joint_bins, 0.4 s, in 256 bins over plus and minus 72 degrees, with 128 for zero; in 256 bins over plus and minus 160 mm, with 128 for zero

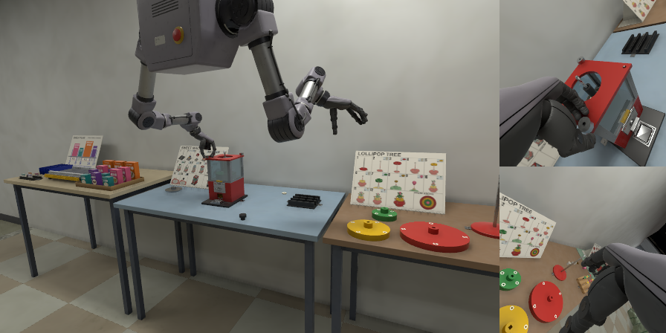R joints 5 12 122 146 92 -150, 479 -353 434, 5 -38 -92, 70 -64 30, 96, tips 15 -12 123, 26 105 124, 5 106 125, -16 106 122, -40 102 103. L joints -2 32 92 43 -56 -20, 463 428 269, -2 1 -100, -95 31 2, 32, tips 15 -24 124, 23 -70 126, 5 -70 125, -11 -40 65, -27 -38 59. Torso joints 775. Base. Camera -694 -764 524, 77 60 -20, 61 -79 -4

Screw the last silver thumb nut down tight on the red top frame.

128 128 128 128 128 128 255 128 128 128 128 128 128 128 128 128 128 128 128 128 128 128 130 103 126 46 116 227 84 128 128 128 128 128 128 128 128 128 128 129 129 128 128 128 128 128 128 128
